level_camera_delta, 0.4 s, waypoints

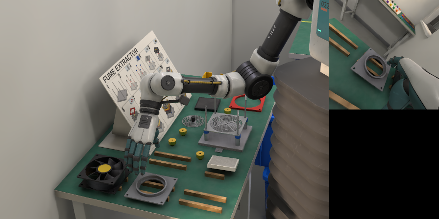R -94 830 1134, -3 100 -3, -32 -4 -95, 96, tips 15 -26 115, 22 120 115, 4 121 116, -13 121 113, -29 118 91. Base. Camera 893, -3 50 86, 100 6 0

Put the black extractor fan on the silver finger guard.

R500500501500500500500t500500500m500500501r500500500l500500500 B507504502
